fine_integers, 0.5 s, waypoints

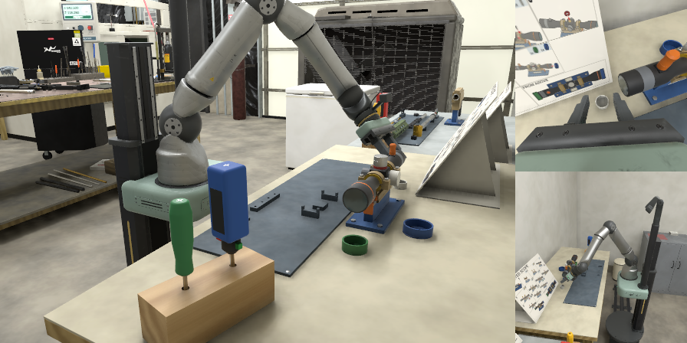R 566 266 75, 68 -19 -71, -27 -96 0, 44. Base. Camera 785 -859 378, -48 82 -30, 87 50 -2
56622,26590,7514,27847,-3815,11551,4400,0,0,0

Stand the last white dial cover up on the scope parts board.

56750,26614,2720,27860,-3806,11547,4400,3,-2,-1
